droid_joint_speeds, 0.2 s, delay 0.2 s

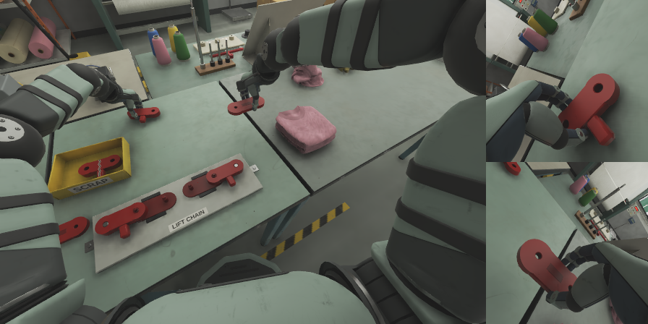R joints 156 1 16 96 5 -24 -9, 570 -98 126, -1 -1 -100, 96 28 -1, 43, tips 11 13 104, 20 68 105, 5 69 105, -8 36 47. L joints 116 22 34 49 32 -25 -44, 713 302 23, 1 0 -100, -100 2 -1, 37, tips 13 -13 104, 19 -63 105, 5 -62 105, -8 -34 52. Torso joints 535. Base. Camera 127 -9 458, 57 -9 -82, -15 -99 0

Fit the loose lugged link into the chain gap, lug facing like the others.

[0.00, 0.00, 0.00, -0.01, 0.00, 0.00, 0.00, 0.65, 0.000, 0.000, 0.000, 0.000, 0.000, 0.000, 0.000, 0.000, 0.000, 0.000, 0.000, 0.000, 0.56, 0.13, 0.21, 1.05, 0.44, 0.54, 0.51, 0.73, 0.000, 0.000, 0.000, 0.000, 0.000, 0.000, 0.000, 0.000, 0.000, 0.000, 0.000, -0.008, 0.000, 0.000, 0.000, 0.00]
